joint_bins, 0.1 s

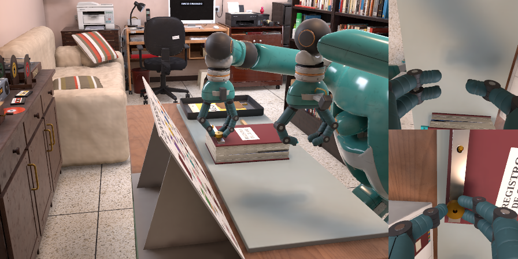R joints 126 33 -67 64 94 -104 -120, 579 2 95, 0 -1 -100, -100 -1 0, 15, tips 0 -16 144, 12 14 145, -12 19 146. L joints 132 86 -78 106 -67 101 47, 469 268 147, -1 1 -100, 100 -10 -1, 30, tips 0 24 129, 12 -23 131, -12 -23 130. Torso joints 358. Base. Camera 931 1011 488, -26 -90 -34, -96 27 0

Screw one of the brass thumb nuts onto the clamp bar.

129 129 126 128 131 129 171 0 128 131 126 128 126 127 128 126 127 128 128 128 128 128 129 128 61 128 128 128 128 128 128 128 128 128 127 128 128 128
